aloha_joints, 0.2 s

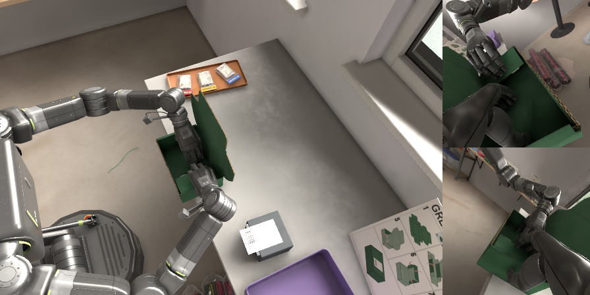R joints 77 29 -48 72 102 -81 -58, 586 -95 818, -1 24 -97, -2 97 24, 55, tips 16 24 123, 21 90 126, 4 98 125, -12 101 122, -27 95 107. L joints 79 21 -53 69 86 -81 -49, 601 58 777, 1 -1 -100, -6 100 -1, 68, tips 15 -4 124, 21 -89 126, 4 -85 125, -12 -87 121, -27 -89 109. Torso joints 147. Base. Camera 480 -507 1817, 21 45 -87, 92 -40 1
[1.374, 0.368, -0.923, 1.208, 1.505, -1.408, -0.856, 0.71, 0.015, -0.004, 0.124, 0.021, -0.089, 0.126, 0.004, -0.085, 0.125, -0.012, -0.087, 0.121, -0.027, -0.089, 0.109, 1.348, 0.507, -0.842, 1.252, 1.785, -1.420, -1.014, 0.57, 0.016, 0.024, 0.123, 0.021, 0.090, 0.126, 0.004, 0.098, 0.125, -0.012, 0.101, 0.122, -0.027, 0.095, 0.107, 0.147, 0.000, 0.000, 0.000]

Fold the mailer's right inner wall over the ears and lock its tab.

[1.348, 0.369, -0.932, 1.196, 1.498, -1.394, -0.876, 0.56, 0.015, -0.011, 0.124, 0.021, -0.086, 0.126, 0.004, -0.086, 0.126, -0.012, -0.087, 0.121, -0.027, -0.089, 0.109, 1.398, 0.475, -0.926, 1.258, 1.676, -1.442, -0.950, 0.39, 0.016, 0.025, 0.123, 0.021, 0.088, 0.126, 0.004, 0.096, 0.125, -0.012, 0.101, 0.122, -0.027, 0.091, 0.108, 0.146, 0.000, 0.000, 0.000]
